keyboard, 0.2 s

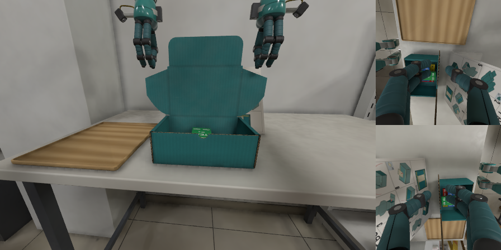R 205 -51 421, -1 100 1, -10 0 -100, 28, tips 0 -23 145, 12 22 146, -12 22 147. L -112 -53 448, 0 100 0, 8 0 100, 28, tips 0 23 145, 12 -22 147, -12 -22 147. Base. Head 5 18. Camera 192, 0 30 95, 100 0 0

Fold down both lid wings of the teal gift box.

-
